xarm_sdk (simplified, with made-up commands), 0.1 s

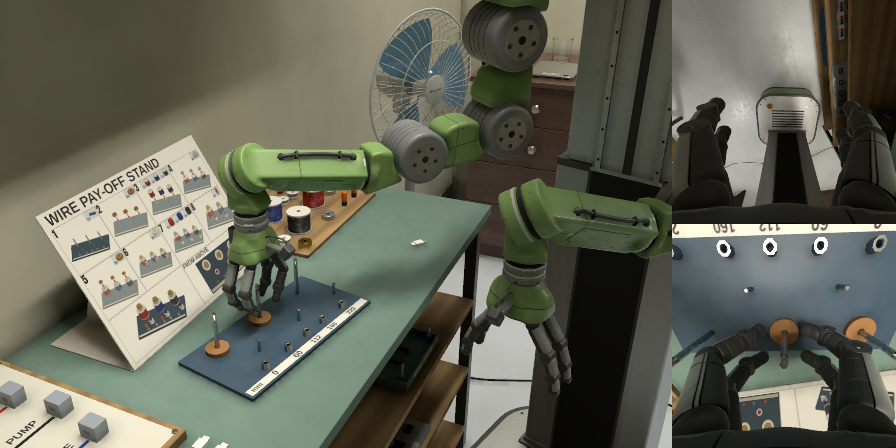R 509 -414 57, 0 0 -100, 99 11 0, 38, tips 19 -27 147, 18 27 146, -18 28 146, -18 -27 146. L 387 35 71, 0 0 -100, 0 -100 0, 126, tips 18 74 147, 18 -74 147, -18 -74 147, -18 74 147. Base. Camera 1205 431 748, -65 -61 -45, -67 74 -3
right.set_servo_cartesian([509.1, -414.4, 56.9, -179.9, 0.0, 96.5])
right.set_gripper_position(256)
right.move_thumb(18.7, -27.4, 146.6)
right.move_index(18.4, 26.5, 146.1)
right.move_middle(-18.4, 28.2, 146.5)
right.move_ring(-18.4, -27.1, 146.2)
left.set_servo_cartesian([387.5, 34.5, 70.9, -179.9, 0.1, 0.0])
left.set_gripper_position(850)
left.move_thumb(18.4, 74.0, 146.6)
left.move_index(18.4, -74.1, 146.5)
left.move_middle(-18.4, -74.1, 146.5)
left.move_ring(-18.4, 74.1, 146.5)
base.move(0.0, 0.0, 0.0)

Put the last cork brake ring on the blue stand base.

right.set_servo_cartesian([509.0, -414.7, 100.0, -179.6, -0.1, 96.5])
right.set_gripper_position(257)
right.move_thumb(18.7, -27.3, 146.5)
right.move_index(18.4, 26.6, 146.1)
right.move_middle(-18.4, 27.2, 146.5)
right.move_ring(-18.4, -27.8, 146.1)
left.set_servo_cartesian([387.3, 34.5, 71.0, -179.9, 0.2, 0.0])
base.move(0.1, 0.1, 0.0)
